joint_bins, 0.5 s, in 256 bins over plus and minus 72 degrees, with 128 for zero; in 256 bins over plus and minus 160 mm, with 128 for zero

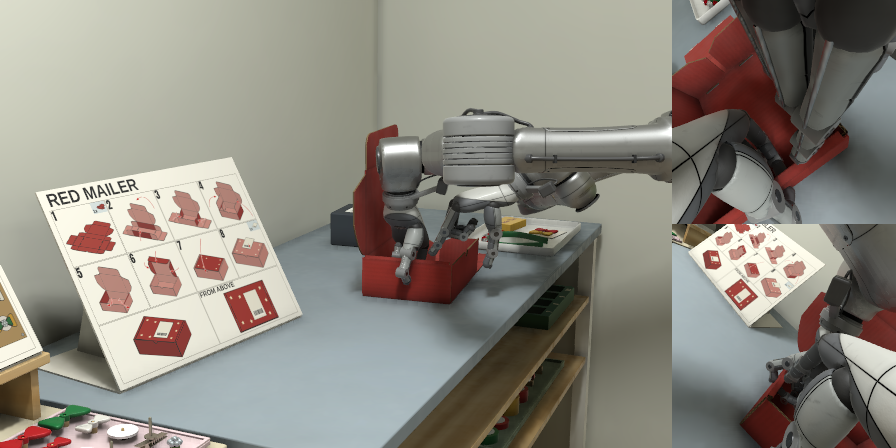R joints 64 23 -72 128 17 -106 88, 528 75 850, 23 5 -97, 95 21 24, 56, tips 10 1 134, 17 101 137, 7 47 80, -11 43 71. L joints 83 43 -80 99 94 -71 -22, 622 88 788, 2 44 -90, 6 90 44, 2, tips 17 -36 121, 20 -59 119, 7 -48 68, -11 -47 60. Torso joints 570. Camera 222 1728 1259, 30 -93 -21, -95 -31 0

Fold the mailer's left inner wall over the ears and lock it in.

128 128 128 127 128 128 128 93 129 147 128 128 112 131 127 128 126 128 128 126 128 128 128 128 128 128 128 0 128 128 128 128 128 128 128 128 128 128 128 128 128
